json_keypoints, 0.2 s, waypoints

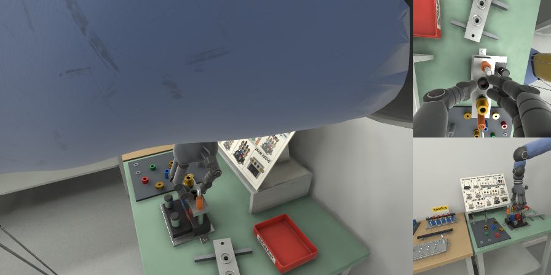R 581 -321 976, -5 3 -100, -94 35 6, 18, tips 0 -20 176, 15 20 178, -15 20 177. Camera 284 -696 1435, 57 63 -53, 73 -68 -2
{"arm": {"points": [587.8, -324.5, 1095.7, 599.4, -327.9, 974.8, 563.6, -314.6, 977.0], "thumb": [0.0, -20.5, 176.5], "index": [15.2, 20.2, 177.8], "middle": [-15.2, 20.5, 177.4]}}

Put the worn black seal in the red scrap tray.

{"arm": {"points": [587.4, -324.8, 1093.1, 595.8, -326.8, 972.4, 567.2, -316.1, 974.1], "thumb": [0.0, -15.5, 176.5], "index": [15.2, 16.1, 177.8], "middle": [-15.2, 17.4, 177.5]}}
